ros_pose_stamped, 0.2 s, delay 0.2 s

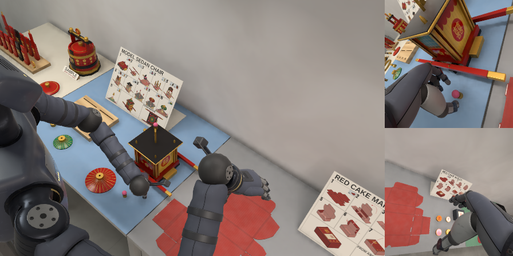R 540 -300 549, 0 0 -100, 100 0 0, 96, tips 15 -12 123, 21 106 124, 4 106 125, -13 107 122, -28 104 102. L 420 132 51, 0 0 -100, -31 -95 0, 25, tips 15 -19 124, 15 -75 125, 6 -44 74, -10 -40 66, -21 -39 60. Camera 160 -680 1353, 34 59 -73, 89 -45 6
right_pose: {position: {x: 0.5404, y: -0.3002, z: 0.5493}, orientation: {x: -0.707, y: -0.707, z: 0.001, w: 0.000}}
right_gripper: {position: 0.0960}
right_thumb: {thumb_x: 0.0149, thumb_y: -0.0120, thumb_z: 0.1231}
right_index: {index_x: 0.0211, index_y: 0.1056, index_z: 0.1242}
right_middle: {middle_x: 0.0039, middle_y: 0.1063, middle_z: 0.1253}
right_ring: {ring_x: -0.0125, ring_y: 0.1067, ring_z: 0.1216}
right_little: {little_x: -0.0282, little_y: 0.1044, little_z: 0.1022}
left_pose: {position: {x: 0.4199, y: 0.1317, z: 0.0506}, orientation: {x: -0.987, y: 0.158, z: 0.001, w: 0.002}}
left_gripper: {position: 0.0254}
left_thumb: {thumb_x: 0.0153, thumb_y: -0.0190, thumb_z: 0.1239}
left_index: {index_x: 0.0154, index_y: -0.0748, index_z: 0.1252}
left_middle: {middle_x: 0.0064, middle_y: -0.0440, middle_z: 0.0739}
left_ring: {ring_x: -0.0099, ring_y: -0.0402, ring_z: 0.0658}
left_little: {little_x: -0.0210, little_y: -0.0393, little_z: 0.0595}

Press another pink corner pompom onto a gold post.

right_pose: {position: {x: 0.5405, y: -0.3001, z: 0.5494}, orientation: {x: -0.707, y: -0.707, z: 0.000, w: 0.000}}
left_pose: {position: {x: 0.4196, y: 0.1306, z: 0.0262}, orientation: {x: -0.987, y: 0.159, z: -0.001, w: -0.004}}
left_gripper: {position: 0.0175}
left_thumb: {thumb_x: 0.0153, thumb_y: -0.0230, thumb_z: 0.1239}
left_index: {index_x: 0.0154, index_y: -0.0692, index_z: 0.1252}
left_middle: {middle_x: 0.0064, middle_y: -0.0441, middle_z: 0.0735}
left_ring: {ring_x: -0.0099, ring_y: -0.0404, ring_z: 0.0658}
left_little: {little_x: -0.0216, little_y: -0.0393, little_z: 0.0596}
